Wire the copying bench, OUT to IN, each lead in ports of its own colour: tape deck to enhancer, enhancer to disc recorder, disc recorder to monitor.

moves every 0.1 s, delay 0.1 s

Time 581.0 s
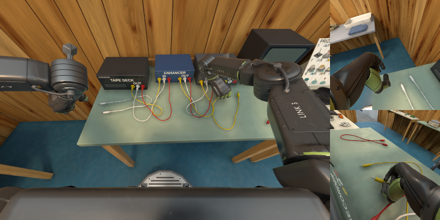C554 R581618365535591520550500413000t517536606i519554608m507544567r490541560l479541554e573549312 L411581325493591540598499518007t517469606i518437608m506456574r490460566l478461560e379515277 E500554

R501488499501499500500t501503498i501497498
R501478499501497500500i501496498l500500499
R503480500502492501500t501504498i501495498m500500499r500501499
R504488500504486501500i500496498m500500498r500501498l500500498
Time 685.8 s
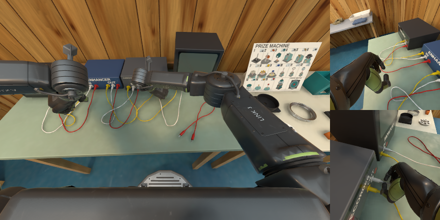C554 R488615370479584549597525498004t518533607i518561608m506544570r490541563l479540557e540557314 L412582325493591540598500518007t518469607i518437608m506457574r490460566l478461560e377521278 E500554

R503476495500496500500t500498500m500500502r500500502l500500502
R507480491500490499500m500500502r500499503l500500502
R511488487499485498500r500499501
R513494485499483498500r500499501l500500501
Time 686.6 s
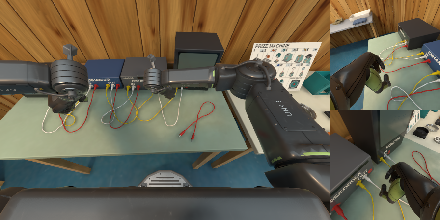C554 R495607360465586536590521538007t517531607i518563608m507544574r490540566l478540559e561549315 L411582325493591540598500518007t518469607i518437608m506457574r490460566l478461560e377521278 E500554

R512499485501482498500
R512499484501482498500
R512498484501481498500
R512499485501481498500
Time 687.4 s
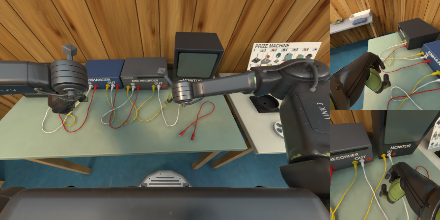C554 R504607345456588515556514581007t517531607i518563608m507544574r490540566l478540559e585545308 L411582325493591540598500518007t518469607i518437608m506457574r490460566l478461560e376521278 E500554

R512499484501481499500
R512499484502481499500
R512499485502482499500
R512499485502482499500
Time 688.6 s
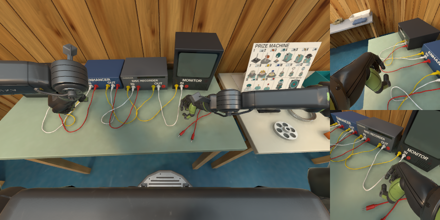C554 R518607324460590485475505597007t517531607i518563608m507544574r490540566l478540559e613540284 L411582325493591540598500518007t518469607i518437608m506457574r490460566l478461560e376521278 E500554

R511500484502482499500e509488486
R511500484502481499500e510496485
R510500484502481500500e510502485
R510500485502481501500e509505486
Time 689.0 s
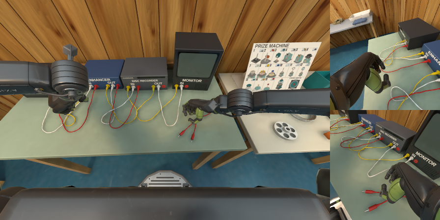C554 R523607317465591477449502586007t517531607i518563608m507544574r490540566l478540559e617538278 L411582325493591540598500518007t518469607i518437608m506457574r490460566l478461560e376521278 E500554

R510503485502482501500e508503488
R507510489502487500500
R504516494501493500500
R501512496500496500500
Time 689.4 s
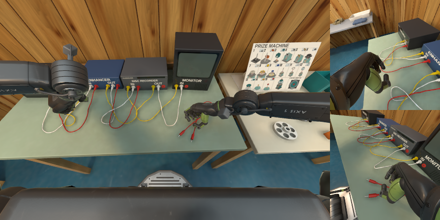C554 R526612313469591473434500575007t517531607i518563608m507544574r490540566l478540559e619540275 L411582325493591540598500518007t518469607i518437608m506457574r490460566l478461560e376521278 E500554

hold
hold
hold
hold
R493507498
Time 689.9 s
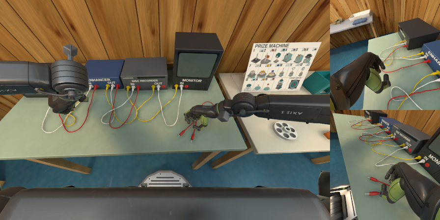C554 R526613312470591472433500574007t517531607i518563608m507544574r490540566l478540559e619540275 L411582325493591540598500518007t518469607i518437608m506457574r490460566l478461560e376521278 E500554

R487514496
R484518495500501500500
R485518496
R491515497
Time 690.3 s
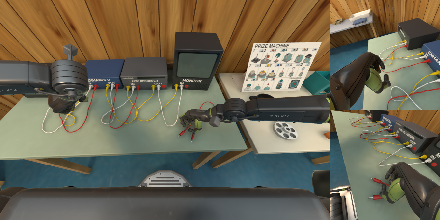C554 R520620311470591472433500574007t517531607i518563608m507544574r490540566l478540559e615545282 L411582325493591540598500518007t518469607i518437608m506457574r490460566l478461560e376521278 E500554

R497511498
R500506499
hold
hold
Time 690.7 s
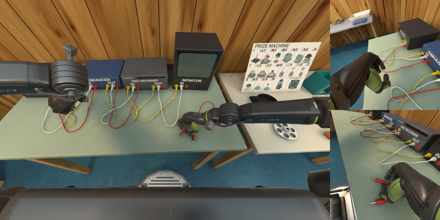C554 R519623311470591473433500574007t518531606i518563608m507544574r490540566l478540559e614547283 L411582325493591540598500518007t518469607i518437608m506457574r490460566l478461560e376521278 E500554

Ri500499500
hold
Rt499501500
hold
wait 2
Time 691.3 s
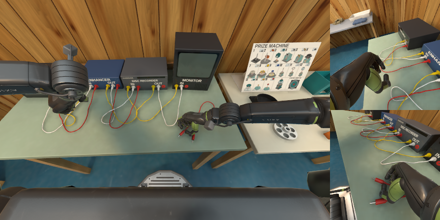C554 R519623311470591473433500574007t518531606i518562608m507544574r490540566l478540559e614547283 L411582325493591540598500518007t518469607i518437608m506457574r490460566l478461560e376521278 E500554

hold
Rt499504500i500496500
Rt500505500i501495500
hold
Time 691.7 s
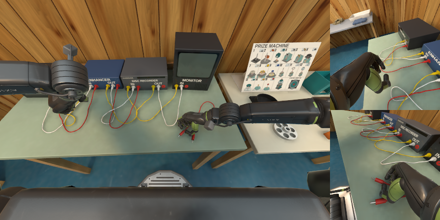C554 R519623311470591473433500574003t518534606i518560608m507544574r490540566l478540559e614547283 L411582325493591540598500518007t518469607i518437608m506457574r490460566l478461560e376521278 E500554

Ri501495500
Ri500495500
Rt499501500
R501501498t500499500i500499500
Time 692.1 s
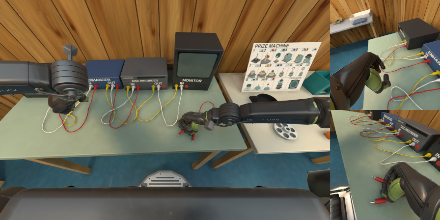C554 R518623311469591473433500574000t518535606i519555608m507544574r490540566l478540559e614547283 L411582325493591540598500518007t518469607i518437608m506457574r490460566l478461560e376521278 E500554

Rt500501498i501498498m500500498r500501498l501500499
Rt500503498i501497498m500500497r500500497l501500497
R501497498m500500497
R501492498t500505498i500495498m500500497r500500497
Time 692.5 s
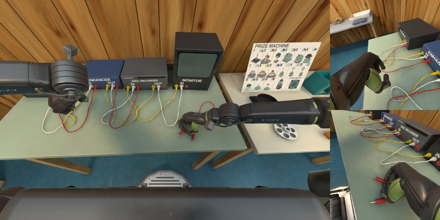C554 R519623311470591473433500574000t518535605i519555608m507544572r490540563l479540557e614547283 L411582325493591540598500518007t518469607i518437608m506457574r490460566l478461560e376521278 E500554

R501488499t500503499i500496499m500500497r500500497l500500498
R500486499t500502500i500498499m500500497l500500498e501488499
R500489499i500498500m500500497r500501498
Rl500501499
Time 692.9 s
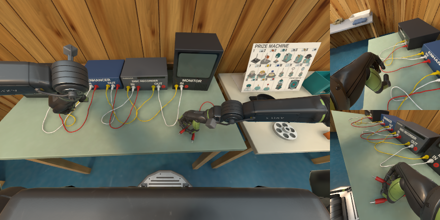C554 R519619311470591473433500574000t518536606i519554607m507544568r490540561l479540555e615544282 L411582325493591540598500518007t518469607i518437608m506457574r490460566l478461560e376521278 E500554

hold
hold
R500486500500501500500
R500475501500503500500t500504498i501496498
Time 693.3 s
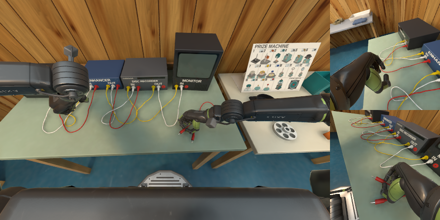C554 R519617311469591473434500575000t518536606i519554608m507544567r490541560l479541554e615543282 L411582325493591540598500518007t518469607i518437608m506457574r490460566l478461560e376521278 E500554

R501477504500509500500m500500499r500501499
R501484507500515500500r500501498l500500499
R501489509500518500500m500501498
R502492510500518500500
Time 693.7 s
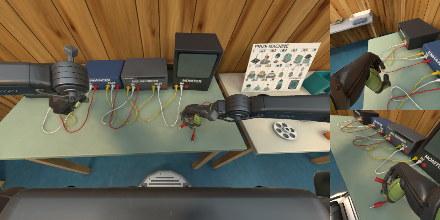C554 R519609314465591479450500586000t517536606i519553608m507544566r490542558l478541553e617543279 L411582325493591540598500518007t518469607i518437608m506457574r490460566l478461560e376521278 E500554

R502493510500519500500l500500499
R501492510500519500500
R500492509501518500500
R501493509501518500500
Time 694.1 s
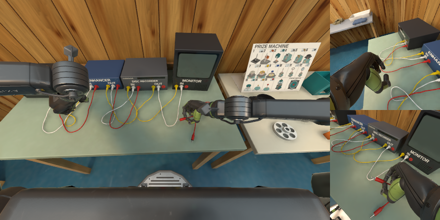C554 R519606320461592490476500597000t517536606i519553608m507545565r490542558l478541552e617546280 L411582325493591540598500518007t518469607i518437608m506457574r490460566l478461560e376521278 E500554

R501493509500519501500e493501511
R501492509500519501500
R501492509500519500500
R500492509500518500500
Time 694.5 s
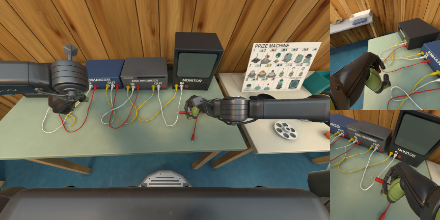C554 R520603325459591502505500600000t517536606i519553608m507545565r490542558l478541552e613546285 L411582325493591540598500518007t518469607i518437608m506457574r490460566l478461560e376521278 E500554

R500493509500518500500
R501493509500519500500
R501493509500519500500
R500493509500518500500
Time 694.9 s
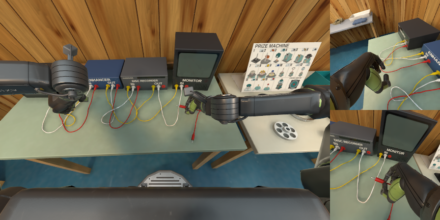C554 R521600330461591514533500594000t517536606i519553608m507545565r490542558l478541552e607547292 L411582325493591540598500518007t518469607i518437608m506457574r490460566l478461560e376521278 E500554

R500494509499518500500
R501495510499518500500
R502498511499518501500
R502500512499518502500e483499513
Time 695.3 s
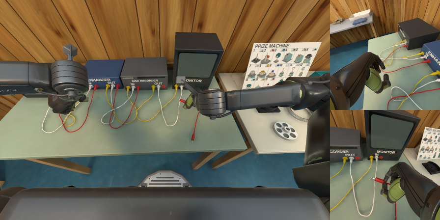C554 R521598335466591523558502582000t517536606i519553608m507545565r490542558l478541552e599547299 L411582325493591540598500518007t518469607i518437608m506457574r490460566l478461560e376521278 E500554

R503503513499518503500
R504505514498518503500
R504506514498518504500
R504507514499518504500
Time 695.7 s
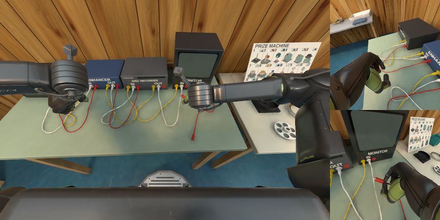C554 R523600342468590530578507562000t517536606i519553608m507545565r490542558l478541552e593548304 L411582325493591540598500518007t518469607i518437608m506457574r490460566l478461560e376521278 E500554

R504507515499518504500
R504507515499518505500
R504508515499518505500
R503508514500517505500
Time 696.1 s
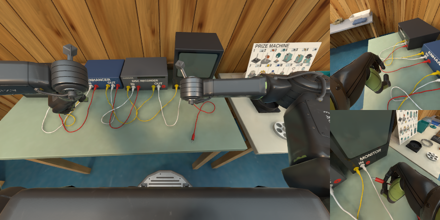C554 R524604349471589536591514539000t517536606i519553608m507545565r490542558l478541552e588552306 L411582325493591540598500518007t518469607i518437608m506457574r490460566l478461560e376521278 E500554

R504507514500518504500e489498506
R504507514500518504500e488497506
R504506515501518505500t501505499m500500499r499501499e488503505
R504508515501518505500t501504499e489508504
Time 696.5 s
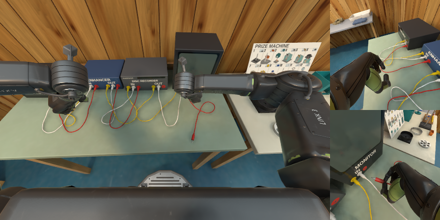C554 R526608356476586544597520512000t517536606i519553608m507545565r490542558l478541552e583553309 L411582325493591540598500518007t518469607i518437608m506457574r490460566l478461560e376521278 E500554

R504512517501517504500e488509504
R504516519502515504500t501504498e488512503
R503520517501509503500e490512502
R503519513501504501500
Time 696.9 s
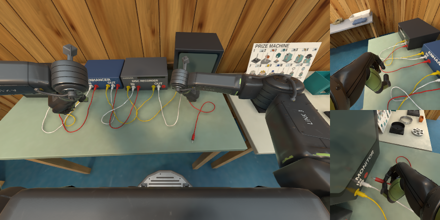C554 R528615365482585550596526492000t517537606i519553608m507545564r490543557l478541552e578558310 L411582325493591540598500518007t518469607i518437608m506457574r490460566l478461560e376521278 E500554

R502511507t501505498i501495498l501501499
Rt501504498i501496498r500500499
hold
hold
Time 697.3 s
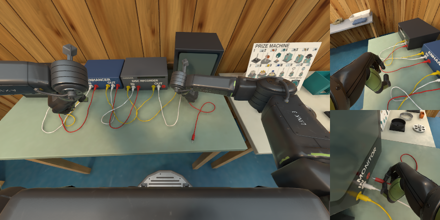C554 R528618367482584551596526491000t517537606i520553608m507545564r490543557l479542551e576559310 L411582325493591540598500518007t518469607i518437608m506457574r490460566l478461560e376521278 E500554

hold
R502499501496501500500
R502499503493501501500
R502499503492501501500
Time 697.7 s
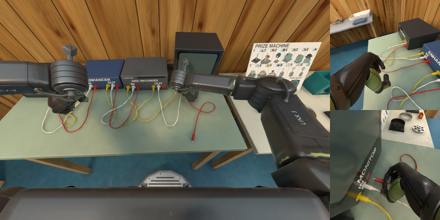C554 R528618367482587546596526489000t517537606i520553608m507545564r490543557l479542551e575559311 L411582325493591540598500518007t518469607i518437608m506457574r490460566l478461560e376521278 E500554

R502500503492502501500
R502499503
R501499504499500500500
R501499504
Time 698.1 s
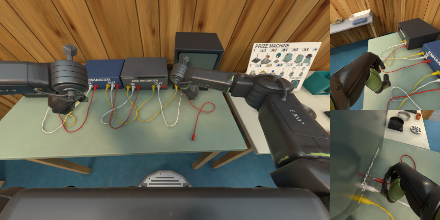C554 R529618369482590540596525485000t517537606i520553608m507545564r490543557l479542551e573558311 L411582325493591540598500518007t518469607i518437608m506457574r490460566l478461560e376521277 E500554

R501499503500500500500
hold
Rt501505498i500495497
Rt501506497i500494496m500500499
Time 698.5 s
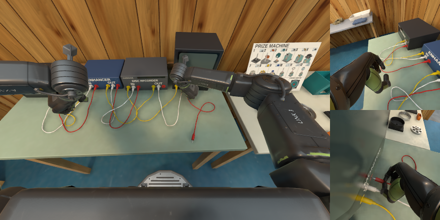C554 R529618370482590540596525485000t517537606i520553608m507545564r490543557l479542551e573558312 L411582325493591540598500518007t518469607i518437608m506457574r490460566l478461560e376521278 E500554

Rt501507497i501493496
Rt502508496
Rt501505498i501495498r500501499l500500499
Rt501504498i500496498
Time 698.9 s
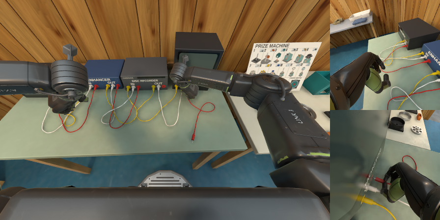C554 R529618370482590540596525485000t517537606i520553608m507545563r490543556l479542551e573558312 L411582325493591540598500518007t518469607i518437608m506457574r490460566l478461560e376521278 E500554

Rr500500501l500500501
R501499500m500500501
R501499500501500500500
R501498500505500500500
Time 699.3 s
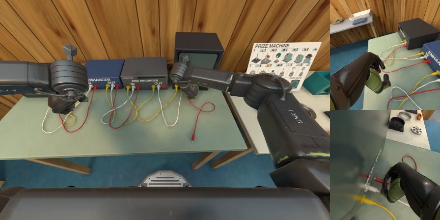C554 R529618370483590540596525485000t517537606i519553608m507545564r490543557l478542552e573558312 L411582325493591540598500518007t518469607i518437608m506457574r490460566l478461560e376521278 E500554

R501497500509501499500t501505498i501495497
R501496501510501499500t501506497i501494497r500500499
R501496503508500499500t501507497i501493496m500500499l500500499
R501497505t501508496
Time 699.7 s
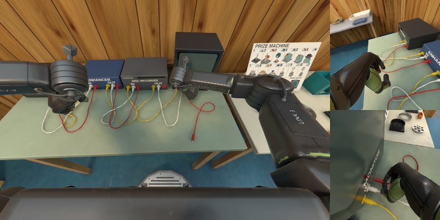C554 R529617371484584551596525488000t517537607i519553608m507545564r490543557l478542552e574559311 L411582325493591540598500518007t518469607i518437608m506457574r490460566l478461560e376521278 E500554

R501498507502500500500i502492495
R501498508t501510495i502491494
R501497509r500501499
R500496511
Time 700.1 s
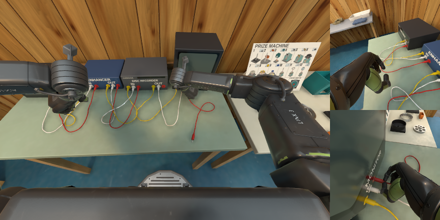C554 R529617374485584552596525488000t518537607i521554608m507545563r490543556l478542551e573559312 L411582325493591540598500518007t518469607i518437608m506457574r490460566l478461560e376521278 E500554

R499497509
hold
R500497509
hold
hold
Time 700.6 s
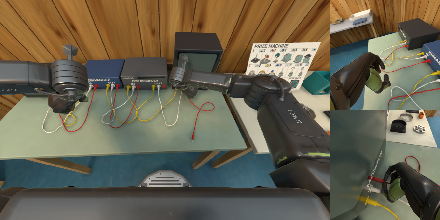C554 R529617374485584552596525488000t518538606i521554608m507545563r490543556l478542551e573559313 L411582325493591540598500518007t518469607i518437608m506457574r490460566l478461560e376521279 E500554

R501498504
R501498499500500500500
R501499497
R500499496
hold
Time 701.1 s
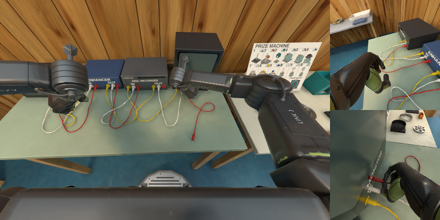C554 R529617372485584552596525487000t518537607i521554608m507545563r490543556l478542551e574558311 L411582325493591540598500518007t518469607i518437608m506457574r490460566l478461560e376521277 E500554

hold
hold
hold
R500499496t501509495i500490494
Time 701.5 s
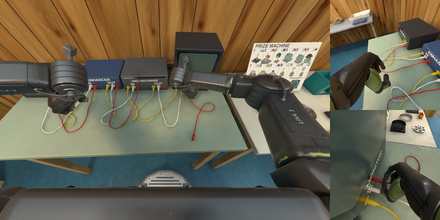C554 R529617372485584552596525488000t518537607i521554609m507545563r490543556l478542551e574558311 L411582324493591540598500518007t518469607i518437608m506457574r490460566l478461560e376521277 E500554

R500498495t500505496i499493495m500500502r500499502l501500501
R500496495t500499499i499501498m500499507r500497504l501498505
R500493493t499494500i498509499m499499509r500498506
R500486487t499493501i499510500l501498507
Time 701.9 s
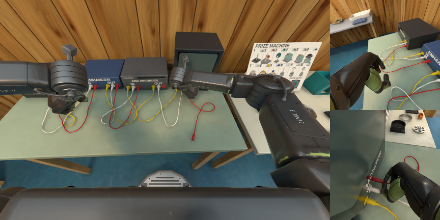C554 R529616371485584552596525488000t518536606i519555607m507543569r490541560l479540555e574558311 L411582324493591540598500518007t518469607i518437608m506457574r490460566l478461560e376521277 E500554

R501480483500501500500t500495501m500500505r500500502l500499504
R501479479500506500500t500498500m500500502r500500502l500500503e503485501
R500482478499512499500m500500502r500500502e494478504
R500489482499516499500e488480505
